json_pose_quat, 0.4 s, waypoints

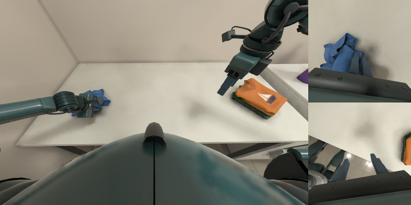R 367 -253 1058, -1 0 -100, 64 -77 -1, 61. L 434 320 831, 47 1 -88, -88 -2 -47, 7. Base. Head 0 52. Camera 104 0 1306, 62 0 -79, 0 -100 0
{"right": {"position": [0.367, -0.253, 1.058], "rotation": [0.003, -0.940, -0.340, 0.005], "gripper": 0.061}, "left": {"position": [0.434, 0.320, 0.831], "rotation": [0.173, -0.693, 0.678, -0.171], "gripper": 0.007}, "base": [0.000, 0.000, 0.000], "head": [0.001, 0.907]}

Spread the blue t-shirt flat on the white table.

{"right": {"position": [0.367, -0.255, 1.058], "rotation": [0.017, -0.927, -0.374, -0.016], "gripper": 0.064}, "left": {"position": [0.436, 0.320, 0.860], "rotation": [0.148, -0.699, 0.684, -0.147], "gripper": 0.008}, "head": [0.000, 0.906]}
